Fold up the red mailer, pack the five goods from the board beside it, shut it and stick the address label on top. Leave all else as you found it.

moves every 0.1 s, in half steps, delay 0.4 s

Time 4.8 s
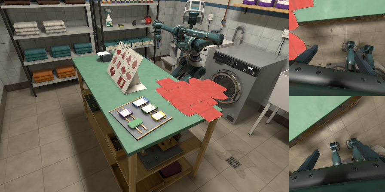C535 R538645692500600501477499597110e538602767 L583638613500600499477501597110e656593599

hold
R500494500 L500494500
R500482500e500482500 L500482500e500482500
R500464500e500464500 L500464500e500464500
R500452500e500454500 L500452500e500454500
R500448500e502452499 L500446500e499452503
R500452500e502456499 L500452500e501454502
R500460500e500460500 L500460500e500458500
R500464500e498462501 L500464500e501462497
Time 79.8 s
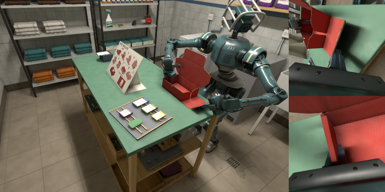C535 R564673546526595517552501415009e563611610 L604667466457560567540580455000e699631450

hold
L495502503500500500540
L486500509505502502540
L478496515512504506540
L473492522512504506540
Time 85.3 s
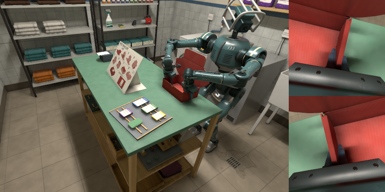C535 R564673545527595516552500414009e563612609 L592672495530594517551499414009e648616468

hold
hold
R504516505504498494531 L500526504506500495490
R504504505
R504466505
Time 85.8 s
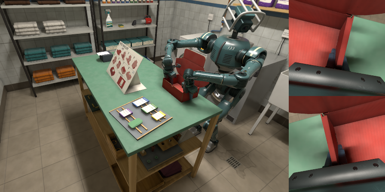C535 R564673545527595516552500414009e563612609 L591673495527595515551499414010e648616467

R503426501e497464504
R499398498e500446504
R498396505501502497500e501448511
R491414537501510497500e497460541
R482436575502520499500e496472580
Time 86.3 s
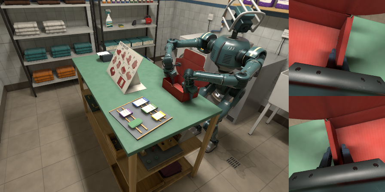C535 R565668546528594518552501415033e563611610 L591673495527595516551500414009e648616467

R479460605502530499500e500486615
R478476617500534500500e508494629
R476486622500536500500e519498628
R477486624502536499500
R477486624502536499500
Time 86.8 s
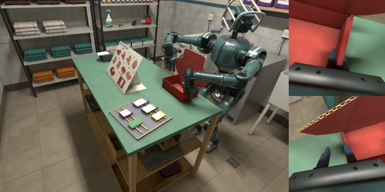C535 R563645557530594515543501410040e563599619 L591673495527595516551500414009e648617467

R474486623502534499500
R474486623503534501500
R474486623503534501500
R474488623502536499500
R477488615502534499500
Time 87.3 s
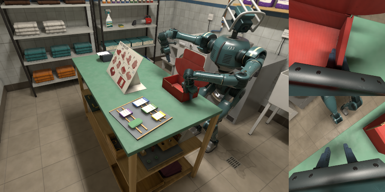C535 R558640590533594504511501401040e569599653 L591673495527595516551500414009e648616467

R485492571502520499500
R491500524
hold
hold
hold
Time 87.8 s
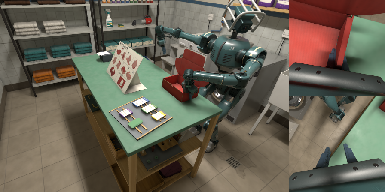C535 R553636620532595495482501402040e585603676 L591673495527595516551500414009e648616467

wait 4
L501504502504500494500
R496502497500502500500 L501482502503500496500
R496502497500508500500 L504464505501492497500
R500498500501518502500 L510454511496478502500
R500500500501534502500 L520470524498460501500e528486475
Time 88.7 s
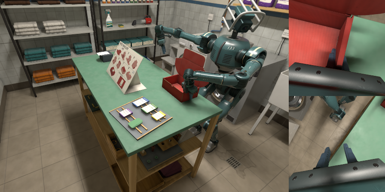C535 R553635623532595495480502402040e586603677 L591673495527595516551500414009e648616467

R498502496501546502500 L530490535500446500500e541498469
R498502496501552502500 L533500542502440499500e543504469
R498502496501552502500e518506516 L530500544501438502500
R496502497501554502500 L521500548500436500500
R496498497501554502500 L510498553502436499500
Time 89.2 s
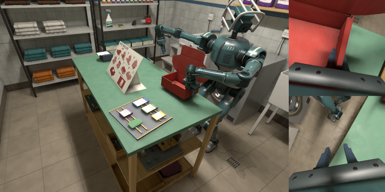C535 R552636623531595491466502406040e587604678 L593666497525595519565498424009e651613464

R497502499501554502500 L506502555502436499500
R496502497501552502500 L503500556500438500500
R496500497501552502500 L493500554501438502500
R495500498501554502500 L481500553501436502500
R496500500499554503500 L476500551500436500500
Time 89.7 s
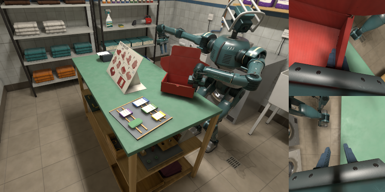C535 R551636622521595479426502433040e593605683 L600666509510595529596498472009e660614458

R496502500498552501500 L471500551500438500500
R496502500500552500500 L465500548500438500500
R496500500503552501500 L458500542500436500500
R496500502501554502500 L451500537501436502500
R496500502501552502500 L447500532501436502500e455492537
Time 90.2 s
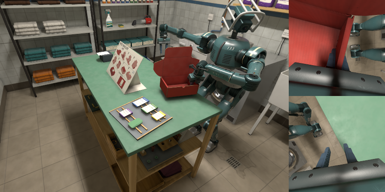C535 R550636621507596473403500477040e598606687 L597666524492595530595499531009e659615459

R496500502501544502500e506508504 L444500527498436501500e454488544
R496500502500532500500 L440500522498436501500e452490547
R498500501500518500500 L436500515500438500500e453496551
L435498507500438500500e458496551
R504500494 L434500501498438501500e458494556
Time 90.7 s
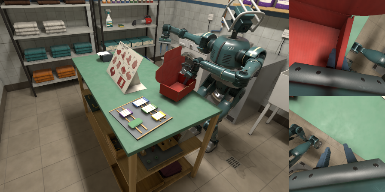C535 R549636621492596474403499525040e602607689 L586666535476595521562498578009e648614467

R507496488 L434500496498436501500e462494556
R519488471 L435500484498436501500e465498557
R529482455 L435498476498438501500e468496558
R534480446 L436502473498438501500e471496560
R531480450 L441502475498442501500e471496565
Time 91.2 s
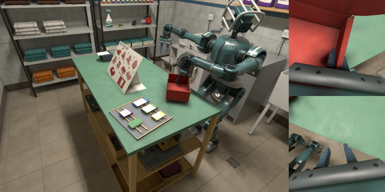C535 R549636621487596476408498540040e602608689 L569666538469595504508499600009e636612481

R518488469 L464500484498464501500
hold
R502500499
L502500499500500500500
R500500500
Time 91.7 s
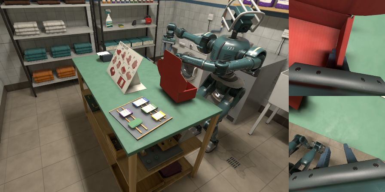C535 R555632611487596476408498540040e596606686 L553666534472595487456499590009e627611497

hold
hold
R501500502
R504498503 L503498501
hold
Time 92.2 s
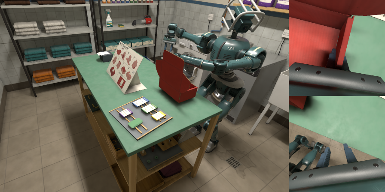C535 R557631609487596476408498540040e596605685 L550666532473595484447499585009e627611499

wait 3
B500503503
B500506507
B500511511
B501515515
B501519519
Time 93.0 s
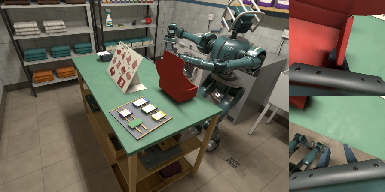C535 R557631609487596476408498540040e596605685 L550666532473595484447499585009e627611499

B501522522
B500525525
B500528529
B500530532
B500533534
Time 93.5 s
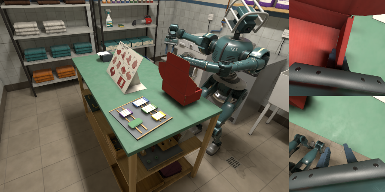C535 R559631598489596475407498536040e594605676 L556666521474595483443499582009e634611491

B500535536
B501537538
B501538539
B500539540
B500539540
